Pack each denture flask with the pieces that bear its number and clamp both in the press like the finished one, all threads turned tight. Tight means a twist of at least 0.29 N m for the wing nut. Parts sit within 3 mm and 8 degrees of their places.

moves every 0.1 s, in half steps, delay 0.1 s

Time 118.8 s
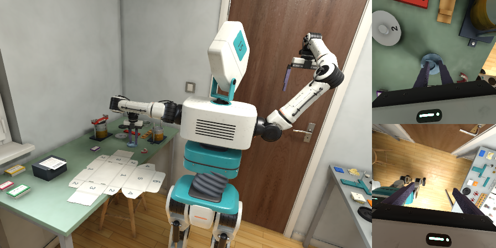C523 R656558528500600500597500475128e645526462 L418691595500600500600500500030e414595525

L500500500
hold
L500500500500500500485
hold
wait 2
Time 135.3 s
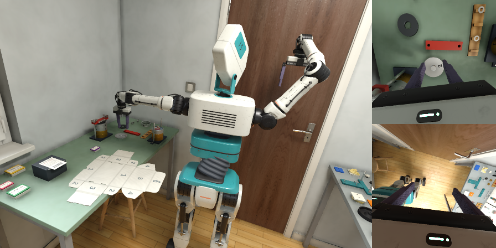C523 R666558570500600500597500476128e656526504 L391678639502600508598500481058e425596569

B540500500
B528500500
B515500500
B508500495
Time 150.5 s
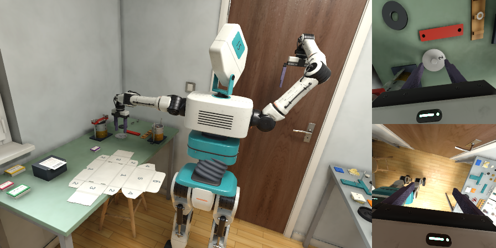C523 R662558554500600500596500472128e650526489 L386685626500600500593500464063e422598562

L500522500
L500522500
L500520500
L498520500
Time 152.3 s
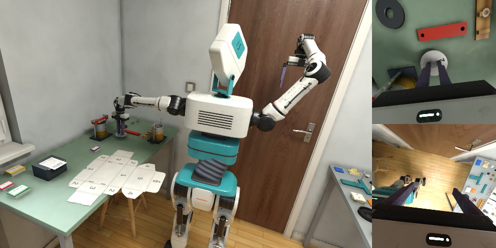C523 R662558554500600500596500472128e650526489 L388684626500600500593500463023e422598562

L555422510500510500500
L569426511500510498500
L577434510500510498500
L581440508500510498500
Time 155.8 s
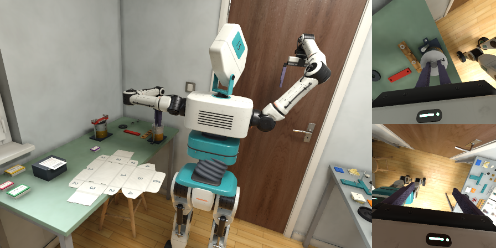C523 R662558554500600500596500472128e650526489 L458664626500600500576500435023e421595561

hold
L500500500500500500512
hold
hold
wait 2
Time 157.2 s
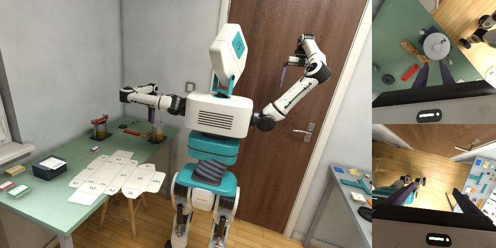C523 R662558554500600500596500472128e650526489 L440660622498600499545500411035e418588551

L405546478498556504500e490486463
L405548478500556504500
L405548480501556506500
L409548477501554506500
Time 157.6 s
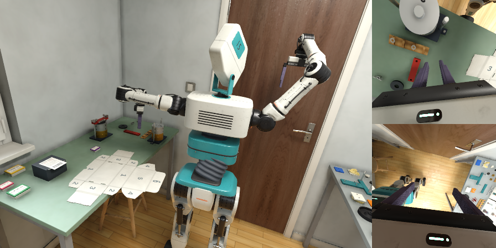C523 R662558554500600500596500472128e650526489 L419671617494600500504500400035e416585544

L416544481500552504500
L428536483500544504500
L444522488502532504500
L465510492502520502500
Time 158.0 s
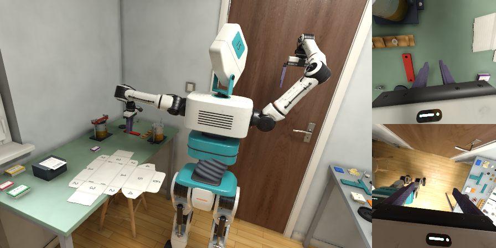C523 R662558554500600500596500472128e650526489 L403678613492600502472500404035e416583542

hold
L498500500
hold
hold
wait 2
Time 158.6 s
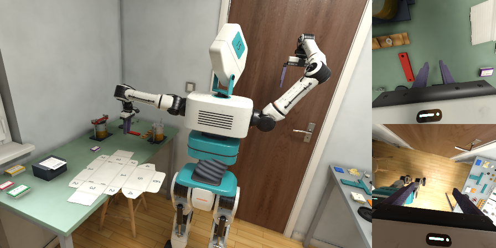C523 R662558554500600500596500472128e650526489 L401679612492600503469500405035e416583542

L502500502
hold
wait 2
B500500504
B500500516
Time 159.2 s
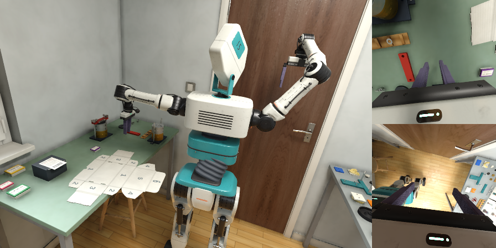C523 R662558554500600500596500472128e650526489 L401679612492600503469500405035e416583541

B500500533
R498500502 L498502498 B500500549
L498502496 B500500559
B500500564
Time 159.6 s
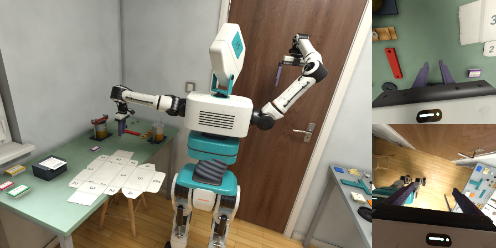C523 R655558567500600500599500483128e650526504 L389679595491600502480500402035e411583523

B500500564
R500500500 B500500558
B500500548
B500500533
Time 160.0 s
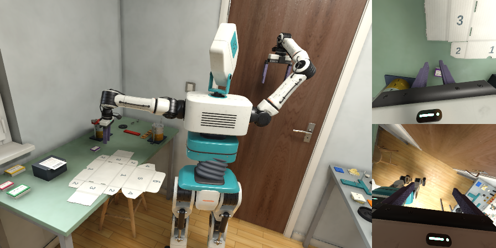C523 R641558586500600500600500502128e648526522 L375679564491600501498501400035e410582498

B500500516
R502500498 L500498502 B497500508
L500498504 B490500515
L500500500 B480499530
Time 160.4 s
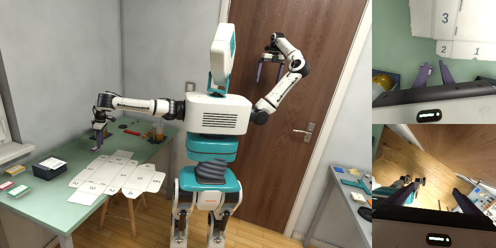C523 R636558591500600500600500508128e647526525 L372679554491600500504500400035e410583490

R498498496 L499500494 B470499544
B463498555
L500500496 B458498563
R500500500 L500500498 B454497569
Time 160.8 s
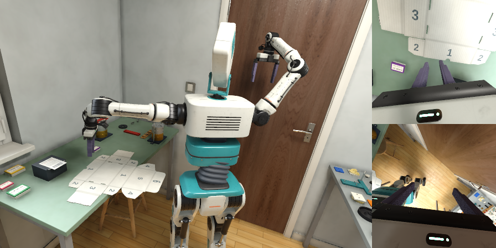C523 R624558589500600500598500522128e645526526 L368679514491600499518500402035e416583453

B452497572
B452497572
B455497569
B459497562
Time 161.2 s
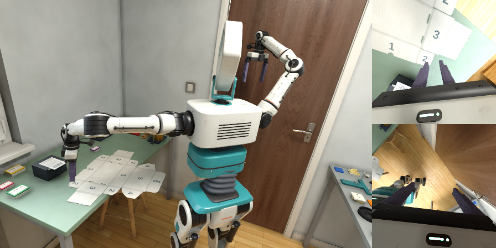C523 R607558583500600500591500543128e640526526 L373679454492600497539501408035e433582405

B465498553
B473499542
L498500502 B482499529
R500502504 L498500504 B491499514
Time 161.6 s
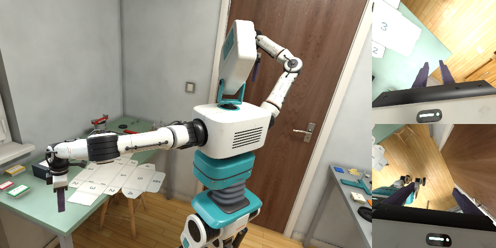C523 R596558576500600500583500556128e638526526 L384679414492600496553501415035e449582378

R502502504 L499500508 B500500501
B508500489
B516500479
B523500469
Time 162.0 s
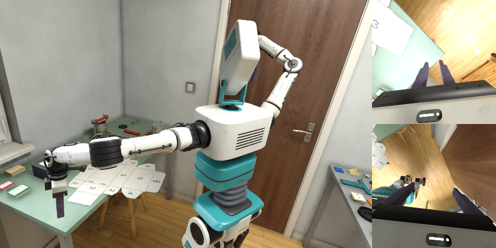C523 R597558577500600500583500555128e639526526 L384679417492600496552501415035e446583384

R500502504 L500500502498502500500 B530499460
R502502502 L500500504 B536498451
B541498444
B546498437
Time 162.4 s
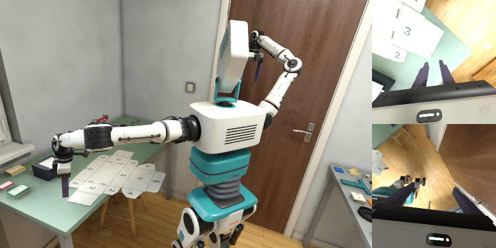C523 R606558584500600500590500544128e641526528 L373679453492600497539500408035e429583415

L498500502 B551497431
R500500502 B554496427
B556496424
L502498500500500500500 B558496422
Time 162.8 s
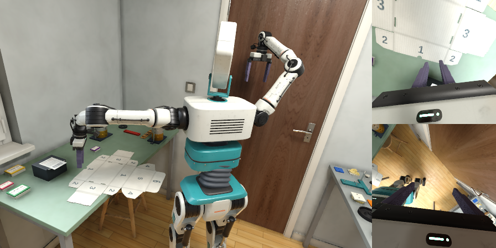C523 R622558592500600500597500523128e644526529 L366679514491600498519500402035e412583467

L500500500 B558496421
B557495422
B556496425
B553496429
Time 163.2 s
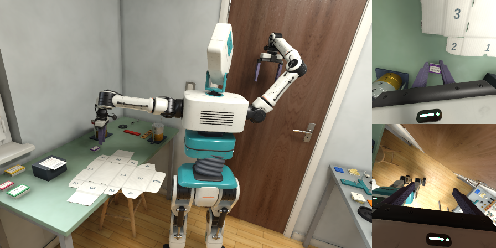C523 R641558597500600500600500499128e648526531 L375679583492600500495500400035e408583525

B549497433
B545497439
L500498498 B540498446
B534499454
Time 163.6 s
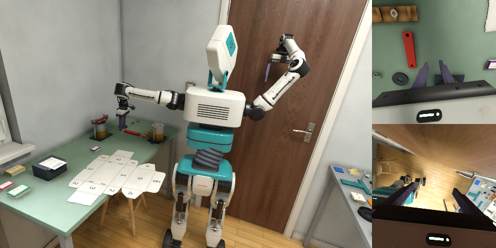C523 R658558597500600500598500480128e651526531 L394679636492600502475500403035e414583571

L500498496 B527499463
R498498498 L498500496 B520499473
B512500483
R498500500 L498500496 B505500493
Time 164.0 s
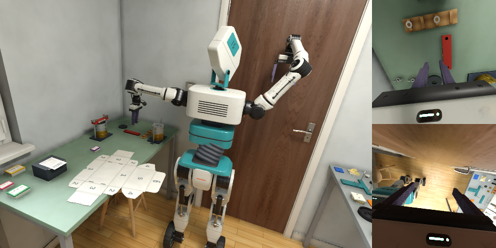C523 R667558596500600500595500469128e653526531 L408679662492600503465500406035e420583592

hold
hold
hold
hold
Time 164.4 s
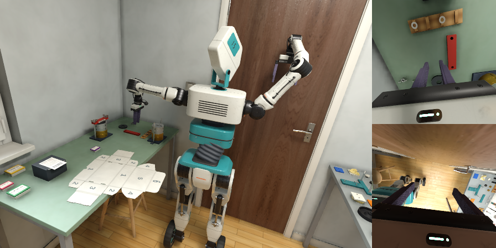C523 R667558596500600500595500469128e652526531 L408679663492600503465500406035e420583592

hold
hold
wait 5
L498500498
hold
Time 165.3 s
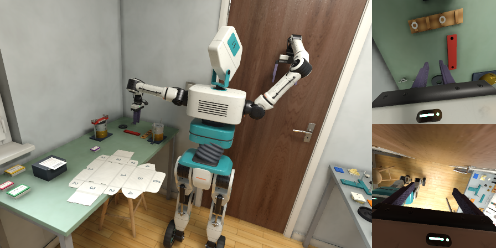C523 R667558596500600500595500469128e653526531 L408679663492600503465500406035e420583592

hold
hold
B501500495
B503500483
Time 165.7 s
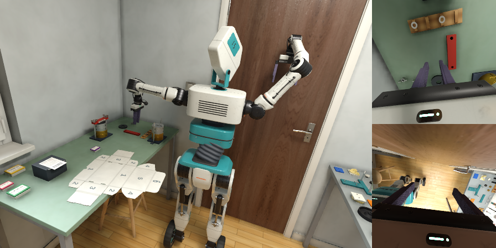C523 R667558595500600500595500468128e652526531 L409679663492600503464500407035e421583592

B506500470
L504500502 B507500467
R502500500 B505500478
R500500500 L498500498
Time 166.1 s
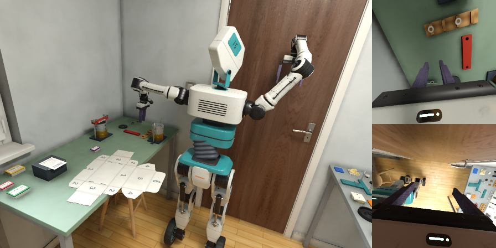C523 R672559588500600500592500461128e652526524 L420679677492600504456500410035e426583605

hold
hold
hold
hold
